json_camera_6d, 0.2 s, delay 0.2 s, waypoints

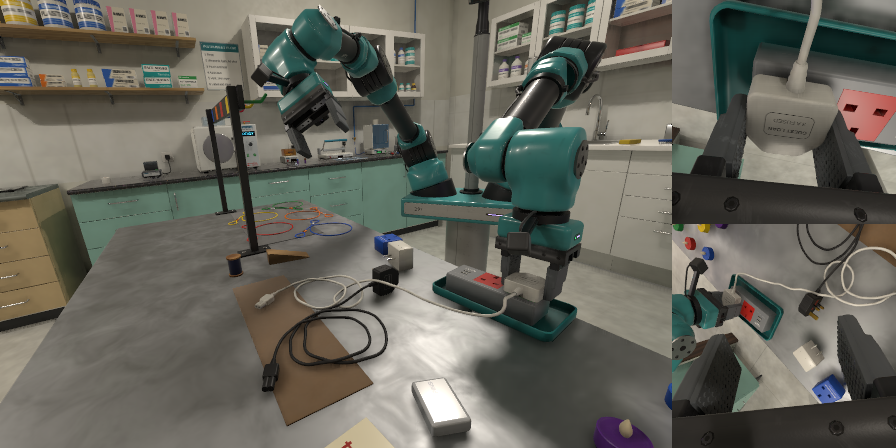R -27 -157 538, 36 88 -32, -80 46 37, 75. L 304 91 470, 6 96 28, -57 -20 80, 50. Camera 292, -6 -96 -29
{"right": {"position": [-0.027, -0.157, 0.538], "rotation": [-0.475, -0.125, -0.871, -0.805, 0.463, 0.372], "gripper": 0.075}, "left": {"position": [0.304, 0.091, 0.470], "rotation": [-0.820, 0.205, -0.535, -0.570, -0.198, 0.798], "gripper": 0.050}}

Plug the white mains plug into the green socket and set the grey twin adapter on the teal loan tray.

{"right": {"position": [-0.027, -0.156, 0.538], "rotation": [-0.474, -0.124, -0.871, -0.804, 0.463, 0.372], "gripper": 0.075}, "left": {"position": [0.304, 0.092, 0.471], "rotation": [-0.820, 0.204, -0.535, -0.570, -0.205, 0.796], "gripper": 0.066}}
